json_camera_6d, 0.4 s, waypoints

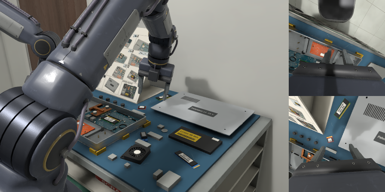R 28 -10 929, -12 80 58, 95 26 -17, 79. L -270 61 821, 2 92 39, -93 -13 35, 36. Base. Camera 431, -2 -92 -39
{"right": {"position": [0.028, -0.010, 0.929], "rotation": [0.285, -0.533, 0.797, 0.951, 0.260, -0.166], "gripper": 0.079}, "left": {"position": [-0.270, 0.061, 0.821], "rotation": [-0.369, 0.367, -0.854, -0.929, -0.128, 0.346], "gripper": 0.036}, "base": [0.000, 0.000, 0.000]}

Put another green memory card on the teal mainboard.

{"right": {"position": [0.067, -0.038, 1.026], "rotation": [-0.330, -0.666, 0.669, 0.928, -0.100, 0.359], "gripper": 0.079}, "left": {"position": [-0.269, 0.060, 0.821], "rotation": [-0.360, 0.365, -0.859, -0.933, -0.126, 0.338], "gripper": 0.036}, "base": [0.000, 0.000, 0.000]}
